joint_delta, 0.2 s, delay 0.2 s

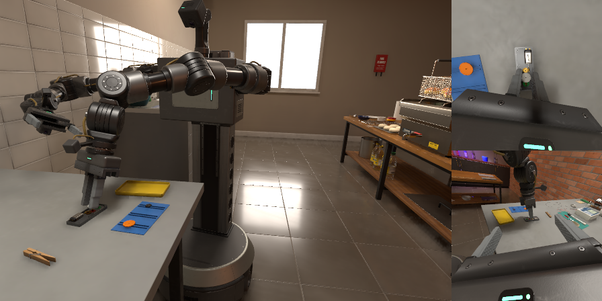R joints 67 68 -78 103 -10 30 -132, 571 -262 165, 38 91 -17, 87 -29 40, 110. L joints 96 -17 -127 35 -56 20 -41, 717 -24 31, 32 -8 -95, -24 -97 0, 20. Torso joints 635. Camera 1166 453 335, -92 -27 -28, -29 96 2

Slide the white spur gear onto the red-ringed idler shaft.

L492497496493504499499495
